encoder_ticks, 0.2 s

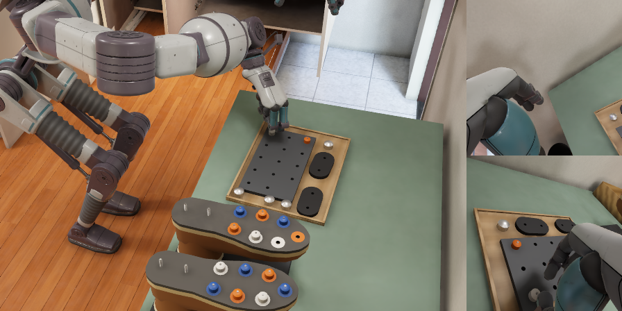R joints -33 141 62 119 67 -92 129, 712 -169 53, 1 0 -100, 65 -76 0, 9, tips 24 37 133, 26 79 135, 9 55 92. L joints 142 27 -75 100 72 -98 70, 760 -24 346, 0 0 -100, -100 0 0, 119, tips 22 14 152, 30 -130 154, 6 -130 154. Torso joints 270. Base. Camera 922 -1332 1052, -19 70 -69, 97 26 0
1678,3653,2755,3400,2815,997,3517,9,24,37,133,26,79,135,9,55,92,3660,2354,1191,3191,2862,938,2842,119,22,14,152,30,-130,154,6,-130,154,270,0,0,2048

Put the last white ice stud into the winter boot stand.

1666,3657,2746,3397,2803,1006,3526,9,24,37,134,26,79,135,9,55,92,3660,2354,1191,3191,2862,938,2842,119,22,14,152,30,-130,154,6,-130,154,270,0,0,2048
